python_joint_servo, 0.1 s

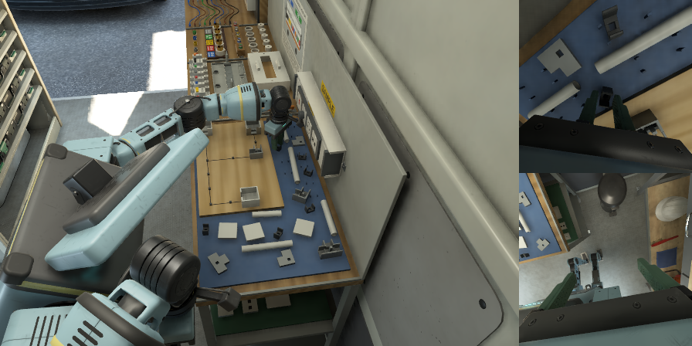R joints 28 130 49 113 -36 103 -130, 331 -278 339, 0 0 -100, 0 -100 0, 110. L joints 126 47 -91 45 90 -91 -47, 638 514 34, 0 1 -100, -71 -70 0, 27. Torso joints 292. Base. Camera 417 -559 1009, 10 69 -72, 99 -13 1
right.servo_j([0.488, 2.271, 0.864, 1.964, -0.633, 1.795, -2.271])
right.gripper.move(0.110)
left.servo_j([2.204, 0.818, -1.590, 0.793, 1.574, -1.595, -0.814])
left.gripper.move(0.027)
torso.move(0.292)
base.move(0.000, 0.000, 0.000)

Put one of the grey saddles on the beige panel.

right.servo_j([0.489, 2.270, 0.863, 1.965, -0.633, 1.795, -2.271])
left.servo_j([2.183, 0.820, -1.582, 0.794, 1.577, -1.582, -0.815])
